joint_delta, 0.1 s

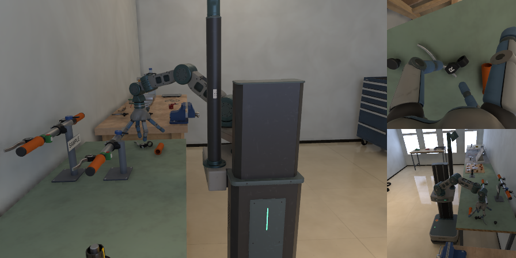R joints -22 -42 47 66 -1 69 -142, 427 502 62, -2 -2 -100, -89 -45 2, 59, tips 0 -39 158, 124 0 138, 0 39 158, -124 0 138. Torso joints 587. Base. Camera -1086 283 496, 97 -4 -26, -5 -100 -2

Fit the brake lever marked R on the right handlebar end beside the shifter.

R501501500500495499504501t500500500i500500500m500500500r499500500 B500500500
